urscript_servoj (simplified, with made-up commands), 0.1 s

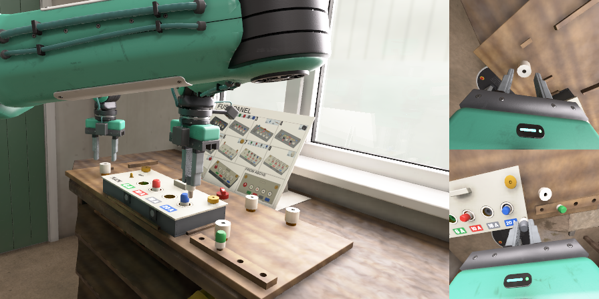R joints 110 52 -111 120 -82 80 -115, 494 -234 923, 0 0 -100, -1 -100 0, 19. L joints 99 51 -109 113 -89 77 -74, 529 246 860, -1 0 -100, 71 -70 -1, 45. Torso joints 556. Base. Camera 40 -778 1145, 69 69 -21, 71 -70 8
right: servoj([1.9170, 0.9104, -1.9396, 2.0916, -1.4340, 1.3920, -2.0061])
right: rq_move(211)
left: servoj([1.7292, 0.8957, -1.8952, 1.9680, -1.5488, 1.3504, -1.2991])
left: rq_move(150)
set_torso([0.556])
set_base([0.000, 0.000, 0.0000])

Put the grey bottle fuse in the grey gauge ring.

right: servoj([1.9002, 0.7784, -1.9265, 2.0468, -1.4177, 1.3592, -1.9254])
right: rq_move(254)
left: servoj([1.7271, 0.8963, -1.8963, 1.9690, -1.5513, 1.3480, -1.2982])
set_torso([0.557])
set_base([0.000, 0.000, -0.0005])
